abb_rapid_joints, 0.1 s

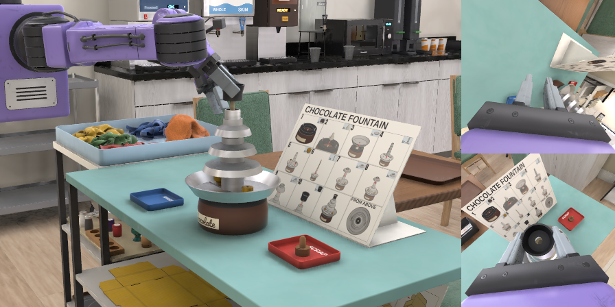R joints 94 59 91 130 -81 -131 -31, 497 -261 342, 57 -42 -71, -60 -80 0, 56. L joints 89 22 81 46 -33 -78 -133, 684 111 229, 9 -53 -84, 15 -83 54, 26. Torso joints 825. Base. Camera -310 -1543 537, 51 83 -23, 85 -53 0
T_ROB_R: MoveAbsJ [94.2,59.1,91.2,130.3,-81.2,-131.5,-30.7], vmax, fine, tool0;
T_ROB_R: g_MoveTo 55.9;
T_ROB_L: MoveAbsJ [88.6,21.9,80.7,45.9,-32.6,-77.6,-132.6], vmax, fine, tool0;
T_ROB_L: g_MoveTo 25.7;
Set_torso [824.7];
Set_base [0.0,0.0,0.0];

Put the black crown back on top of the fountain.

T_ROB_R: MoveAbsJ [93.4,59.1,90.6,130.5,-82.8,-130.6,-30.6], vmax, fine, tool0;
T_ROB_R: g_MoveTo 44.6;
